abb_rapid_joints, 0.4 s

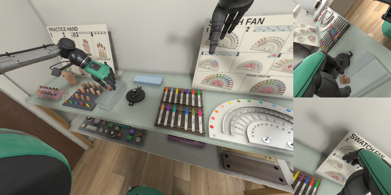R joints 111 17 -69 83 -120 97 -121, 602 4 257, 0 0 -100, 100 0 0, 96, tips 15 -12 123, 21 106 124, 4 106 125, -13 107 122, -28 104 102. L joints 2 98 4 95 137 -70 -95, 466 398 74, 18 -2 -98, -4 100 -3, 18, tips 15 -24 124, 15 -70 125, 6 -43 74, -10 -40 66, -21 -39 60. Torso joints 161. Camera 182 37 403, 61 35 -71, 40 -91 -10
T_ROB_R: MoveAbsJ [110.8,16.7,-68.9,83.0,-119.7,97.0,-120.9], vmax, fine, tool0;
T_ROB_R: g_MoveTo 96.0;
T_ROB_R: Set_thumb [15.0,-12.0,123.1];
T_ROB_R: Set_index [21.1,105.6,124.2];
T_ROB_R: Set_middle [4.0,106.3,125.3];
T_ROB_R: Set_ring [-12.5,106.7,121.6];
T_ROB_R: Set_little [-28.1,104.4,102.2];
T_ROB_L: MoveAbsJ [1.8,98.3,4.4,94.9,137.0,-70.5,-95.1], vmax, fine, tool0;
T_ROB_L: g_MoveTo 17.9;
T_ROB_L: Set_thumb [15.1,-23.9,124.2];
T_ROB_L: Set_index [14.9,-70.2,125.3];
T_ROB_L: Set_middle [6.2,-43.4,74.0];
T_ROB_L: Set_ring [-10.2,-40.0,66.3];
T_ROB_L: Set_little [-21.0,-39.1,59.6];
Set_torso [161.4];

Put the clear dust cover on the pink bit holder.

T_ROB_L: g_MoveTo 7.4;
T_ROB_L: Set_thumb [15.2,-31.0,124.2];
T_ROB_L: Set_index [15.5,-61.5,125.4];
T_ROB_L: Set_middle [6.1,-43.5,74.2];
T_ROB_L: Set_ring [-10.2,-40.0,66.4];
T_ROB_L: Set_little [-21.2,-38.9,60.3];
